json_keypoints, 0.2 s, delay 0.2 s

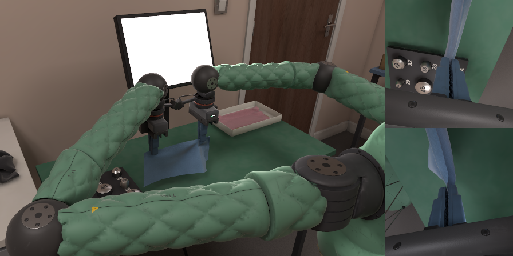R 555 338 158, 0 0 -100, 98 21 0, 2. L 516 512 158, 0 0 -100, -98 -22 0, 2. Base. Camera -360 696 727, 83 -29 -48, -31 -95 4
{"right": {"points": [555.5, 337.9, 277.7, 544.5, 335.4, 157.7, 566.2, 340.1, 157.7]}, "left": {"points": [516.3, 512.5, 278.3, 505.4, 510.0, 158.3, 527.0, 514.8, 158.3]}, "base": [0.0, 0.0, 0.000]}

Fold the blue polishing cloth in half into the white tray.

{"right": {"points": [560.6, 327.0, 277.1, 550.2, 324.4, 157.2, 570.6, 329.0, 157.1]}, "left": {"points": [520.3, 501.2, 278.4, 509.8, 498.8, 158.4, 530.7, 503.4, 158.4]}}
